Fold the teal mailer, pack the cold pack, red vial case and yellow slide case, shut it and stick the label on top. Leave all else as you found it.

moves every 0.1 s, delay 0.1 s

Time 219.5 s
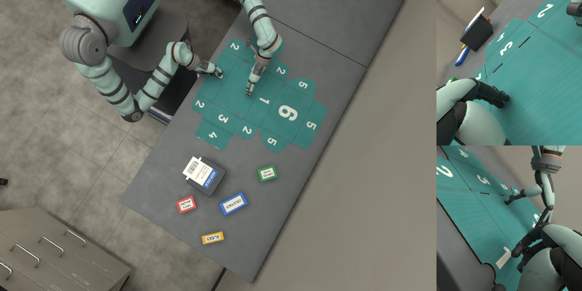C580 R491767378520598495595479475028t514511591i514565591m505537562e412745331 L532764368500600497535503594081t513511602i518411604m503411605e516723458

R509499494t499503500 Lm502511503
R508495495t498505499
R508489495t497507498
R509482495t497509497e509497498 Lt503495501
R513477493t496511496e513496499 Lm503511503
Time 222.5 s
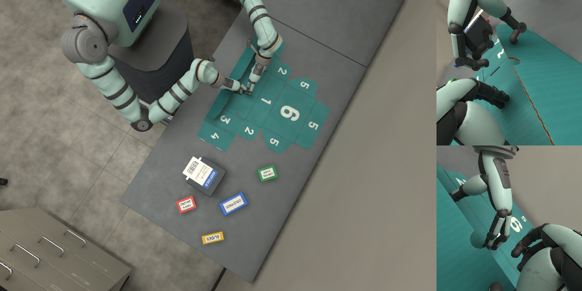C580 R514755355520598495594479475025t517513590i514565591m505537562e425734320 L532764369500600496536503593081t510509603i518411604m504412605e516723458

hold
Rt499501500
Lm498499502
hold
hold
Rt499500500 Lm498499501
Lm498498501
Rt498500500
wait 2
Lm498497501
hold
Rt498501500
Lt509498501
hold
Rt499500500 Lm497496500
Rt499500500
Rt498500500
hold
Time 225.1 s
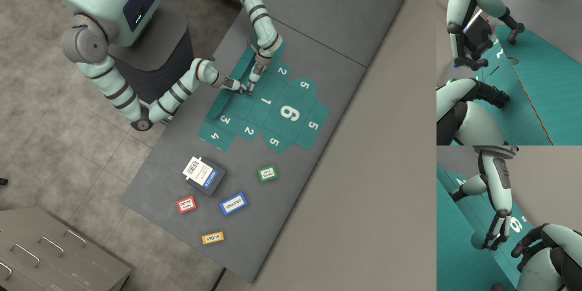C580 R514755356520598495595479475026t515513590i514565591m505537562e424734319 L532764369501600497536503593081t510508602i518411604m503411605e516723458

R487491492500484500500 Lm497495500
R478491490500482500500
R472494488500481500500 Lm497494500
R469499487501481500500
R468503485501482500500
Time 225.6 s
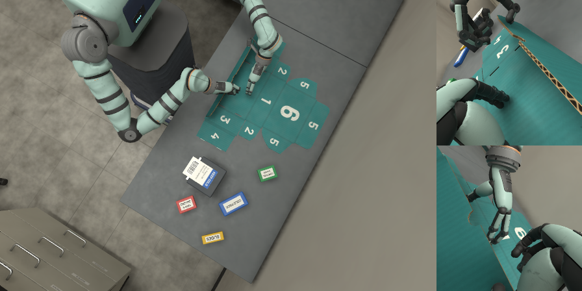C580 R503752351521598500598479505026t514513590i514565591m505537562e411724303 L532764369500600497536503593081t510508603i518411604m503411605e516723458

R468507483500482501500
R471510481500482501500t500500501 Lm497493500
R477512479501482501500t499500500
R490511479501482501500
R512503484500482500500
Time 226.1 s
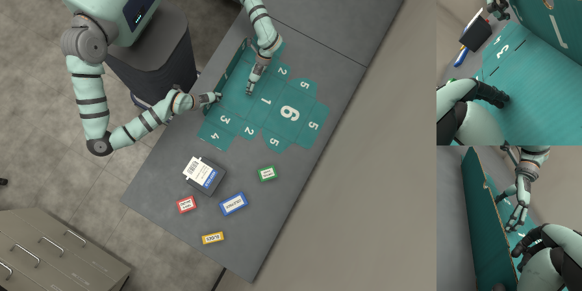C580 R488757342519598507591479537026t514513591i514565591m505537562e397707291 L532764369501600497536503593081t510508603i518411604m503411605e516723458

R528495491500483500500
R533492500500483501500 Lm498492500
R532492510500483501500
R529493520500482500500t500501500
R522494528501482500500 Lm499497500
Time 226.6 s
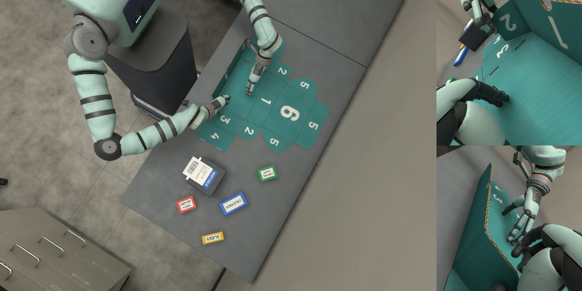C580 R502755342516598513574479564026t514513590i514565591m505537562e418698290 L532764369501600498536502593081t512509603i518411604m502406605e516723457

R510496536501484501500 Lm499500500
R500499539502486502500 Lm499501501
R493503535502489503500t500501500 Lt506497500m500501501
R489506531501491502500 Lm500502502
R487508525501493501500t500501500 Lm500503502
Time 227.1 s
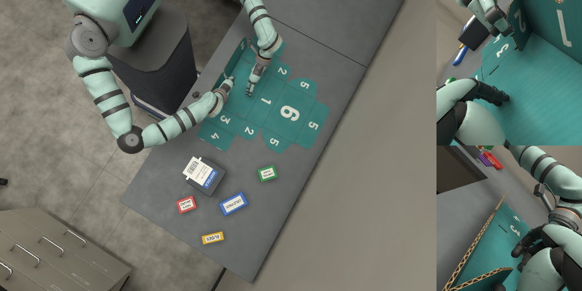C580 R503755361509598519555479581025t513513591i514565591m505537562e429702296 L532764368501600498536502593081t513509602i518411604m502406604e516723457

R491503512e502501501 Lt505497501m500504502
R505488489500501499500 Lm500506502
R514476471499503498500 Lt505497501m501507502
R509471464498503498500 Lm501507502
R505475460498504498500t500499500 Lm501508503
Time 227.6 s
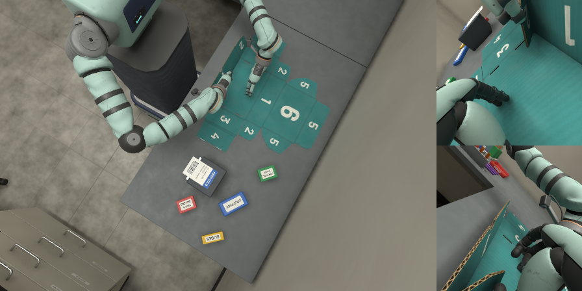C580 R504748356510598518554479582025t513514591i514565591m505537562e427697293 L532764368500600498535502593081t513510602i518411604m503406604e516723457

R508486456499505499500
R513495454500507500500 Lm501509503
R516498452500508500500 Lm501510503
R517501453500508500500 Lm501511503
R518506455500508500500
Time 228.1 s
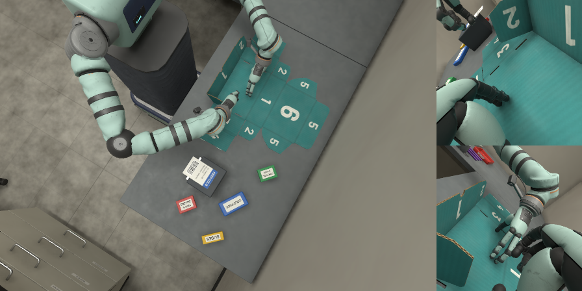C580 R510744333513598516562479575026t513513591i514565591m505537562e422695291 L532764368500600498535502594081t512510602i518411604m503406604e516723457

R521514460499506500500 Lt504496501m502512503
R524524468499504500500 Lm502513503
R526533475
R527538479 Lm502514503
R523533485 Lm502515503
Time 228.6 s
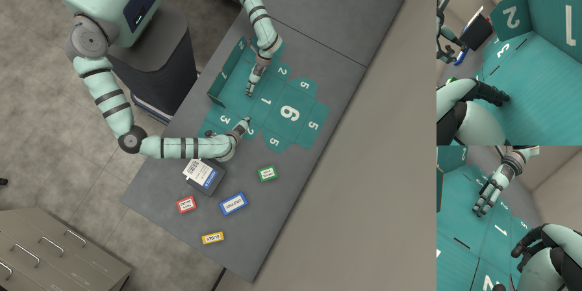C580 R522756314514598516568479570026t513513591i514565591m505537562e434704300 L532764368500600497535502594081t512510602i518411604m503407604e516723458

R512518494
R503505500 Lm502516503
hold
Lm502517503
Lm502518503
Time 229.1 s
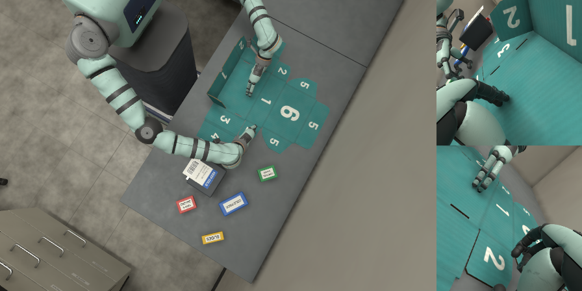C580 R526763311515598515568479570026t513513591i514565591m505537562e439706304 L532764368500600497535502594081t513511602i518411604m503407604e516723458

hold
R501500502 Lm502519503
R500500503
Lm502520503
hold
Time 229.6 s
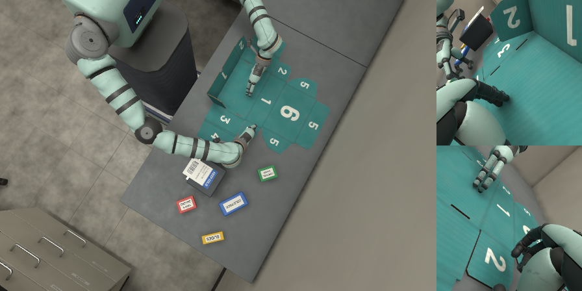C580 R526763311515598515568479570026t513513591i514565591m505537562e438706304 L532764368500600497535503594081t513511602i518411604m503408605e516723457

Lm502521503
hold
Lm502522503
hold
Lm502523503
hold
Lm502523502
Lm502524502
hold
hold
Lm502525502
hold
hold
Lm502526502
hold
hold
Lm502527501
Lt504494501
Lm502527501
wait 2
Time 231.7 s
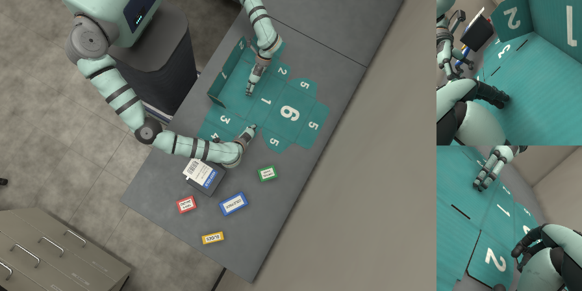C580 R526763311515598515568479570026t513513591i514565591m505537562e438706304 L532764368500600496535503594081t513511602i518411604m504414605e516723458

Lm501521502
Lm501519502
Lm501517502
Lm501516502
Lm501515503
Lm500514503
Lm500513503
Lm500512503
Lm500511503
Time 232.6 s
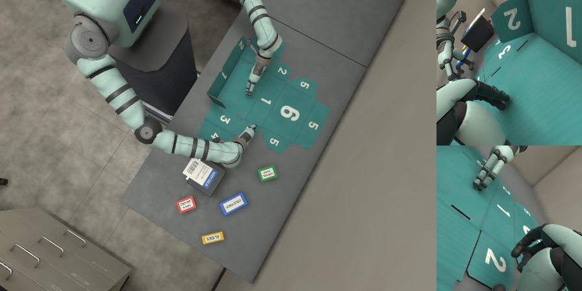C580 R526763311515598515568479570026t513513591i514565591m505537562e439706304 L532764368500600496535504593081t513509602i518411604m504415606e516723458

Lm500510502
Lm500509502
hold
Lm500508502
Lm500507502
Lm500506502
R501501500 Lm500505502
R502507502 Lm499504502
R503512505 Lm499503502
R505508508
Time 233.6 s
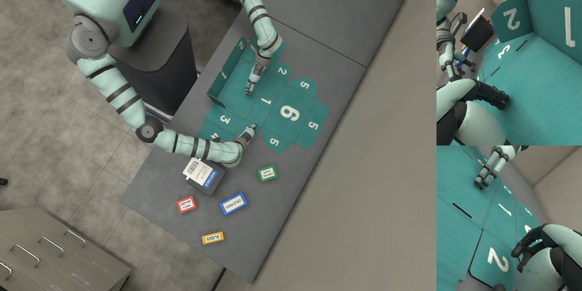C580 R527766312515598515568479570026t513513591i514565591m505537562e440708306 L532764368500600496536503593081t513508602i518411604m504414606e516723458

R506501510e505498502 Lm499502502
R505494508 Lm499501502
R504488507t501503499 Lm499500502
R506480509t502505498 Lm499499502
R508475512 Lm499498502
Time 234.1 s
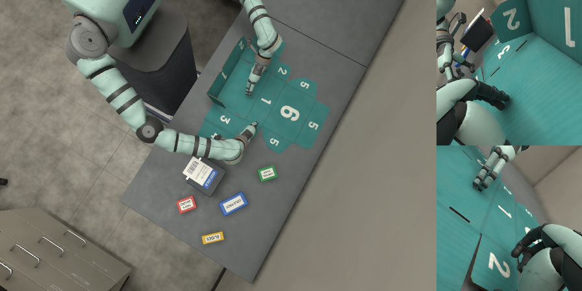C580 R528762315514598514568480570030t512509592i514565591m505537562e440705304 L532764368500600496536503593081t513509602i518411604m504415606e516723458

R511474518t502507497 Lm499497502
R514477524t503508497 Lm499496502
R516483529
R518492530t502505498 Lm500495501
R519504529 Lm500495501
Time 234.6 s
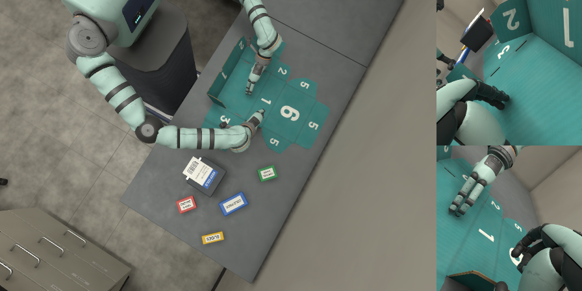C580 R534750326514598514568480571022t514517588i514565591m505537562e444699304 L532764369500600496535503593081t512507603i518411604m503413606e516723458

R519513528t501500500e518505518 Lm500495500
R518519526t500497502e518507521
R516519525t500497502e516509523 Lm499495500
R513523521t500497502e514512524
R509524516t499497501e512512523 Lm498494500
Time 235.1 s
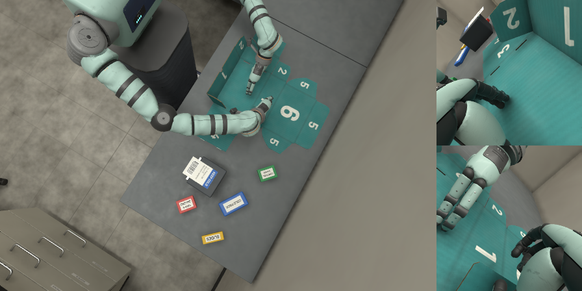C580 R543759340514598515568479571023t515516590i514565591m505537562e453704316 L532764369500600497535503593081t513507603i518411604m504412605e516723458

R505515509t499497501
R501500500 Lm498493500
R495478490t499498501
R489461482500499500500t499499500
R481459476500496500500 Lm498492500
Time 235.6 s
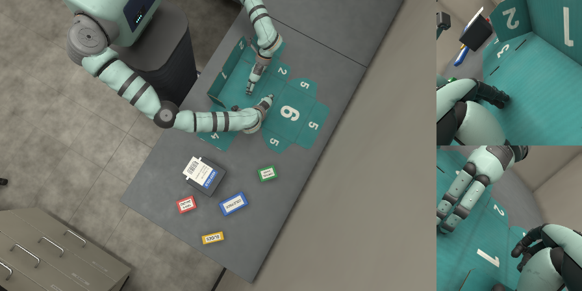C580 R541752338515598514567479571026t513512591i514565591m505537562e451701312 L532764369500600497536502593081t513506603i518411604m504412605e516723458

R474466473501494500500t500501500
R466481471501494500500t500501500e471490471
R459495470501493501500e466496473 Lm498491500
R455502470501493501500e464501477
R455506471500493501500e463503480
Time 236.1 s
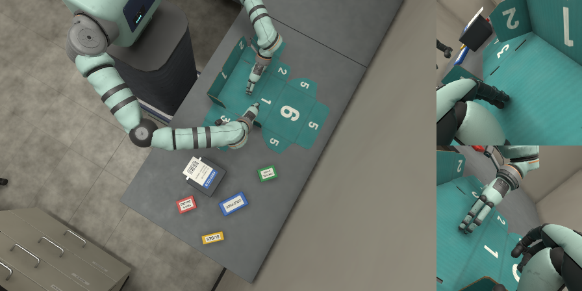C580 R522745324513598516559479578026t513513591i514565591m505537562e434697297 L532764369500600497536503593081t513506603i518411604m504412605e516723458

R456511473500493501500e465503484 Lm497490500
R457517474501494501500
R458523475501495501500
R460527478500495501500 Lm498492499
R462530480500495501500 Lm499495499
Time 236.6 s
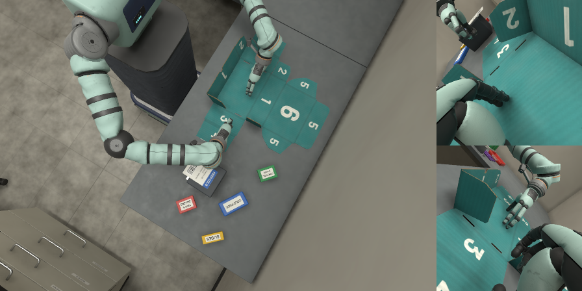C580 R499755311511598517551479584025t513513591i514565591m505537562e415701291 L532764369500600498535502593081t513507603i518411604m502405605e516723458

R467528482500496500500 Lm499498499
R481516490 Lm500501500
R494504498 Lm500504501
R500500501500500501500 Lm501505502
Lm501507502
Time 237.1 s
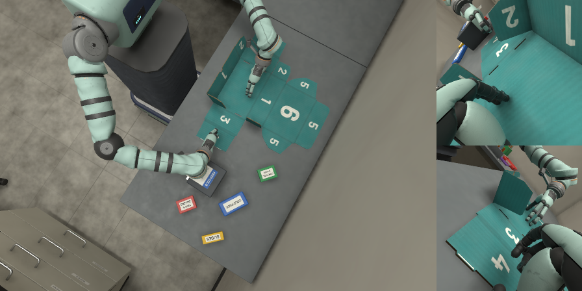C580 R489763306511598518548479585025t513513591i514565591m505537562e409704290 L532764368501600499535501594081t513509602i518411604m502402604e516723457

Lm501508502
Lm501510503
Lm502511503
Lm502513503
Lm502514503
Lm502516504
Lm502517504
Lm502518504
Lm502519504
Lm502521503
Lm502522503
Li500499500m503523503
Lm502522503
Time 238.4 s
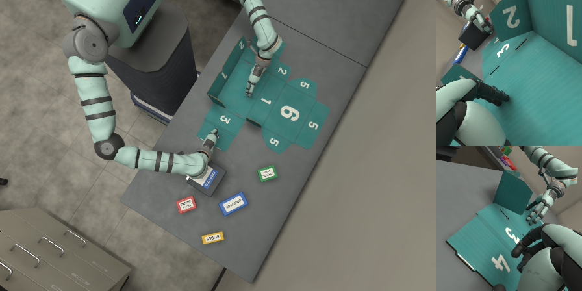C580 R489763306511598518548479585025t513513591i514565591m505537562e409704290 L532764368500600498535502594081t513510602i518411604m503407604e516723457

Lm502522503
Lm502521503
hold
Li500499500
hold
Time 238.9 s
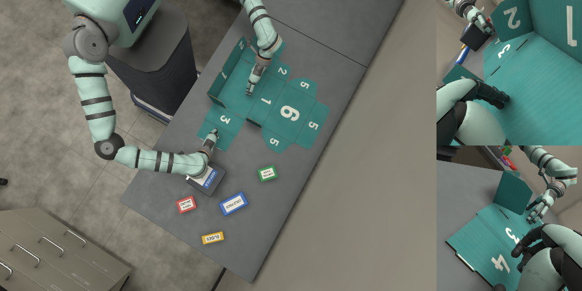C580 R489763306511598518548479585025t513513591i514565591m505537562e409704290 L532764368500600496535503594081t513510602i518411604m504415605e516723458

hold
Lm502513503
Lm502512503
Lm502511503
hold
Lm501510503
Lm501509503
Lm501508503
Lm501507503
hold
Lm502506502
Lm502505502
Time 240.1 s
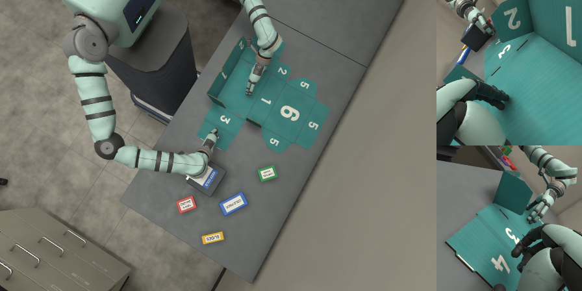C580 R489763306511598518548479585025t513513591i514565591m505537562e409704290 L532764368500600496535503594081t513508602i518411604m504414606e516723458

hold
Lm501504502
Lm501503502
Lm501502502
hold
Lm501501502
Lm501500502
hold
Lm501499502
R501502500
R502508502 Lm501498501
R503511504
R503507506 Lm501497501
R504502507
